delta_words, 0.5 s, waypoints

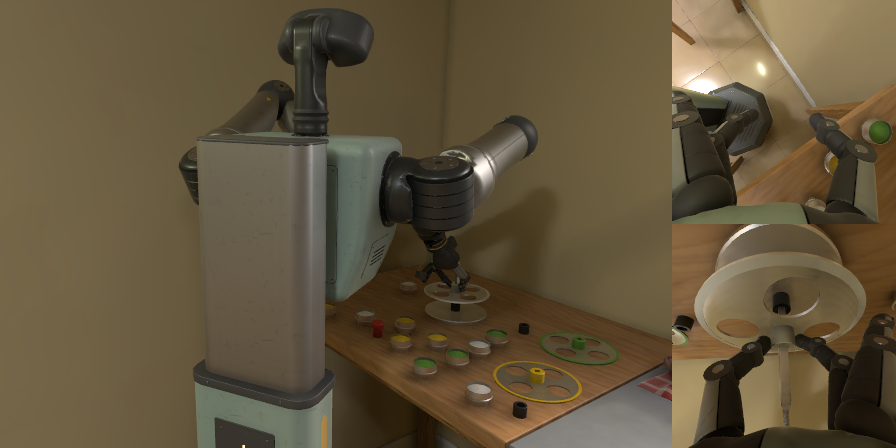R 334 494 1452, 43 83 34, -61 0 79, 25, tips 0 -23 144, 23 96 135, 0 19 146, -23 96 135. L -118 456 1310, -50 87 3, 7 1 100, 59, tips 0 40 145, 23 -101 131, 0 -38 147, -23 -102 129. Base. Camera 582, 0 22 98, 100 -1 0

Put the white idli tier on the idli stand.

R down 30 tipaway 0 close 15t500506499i500502499m500492497r500502499 L right 0 open 1t500500501i500497497m500500500r500500500 B500500500
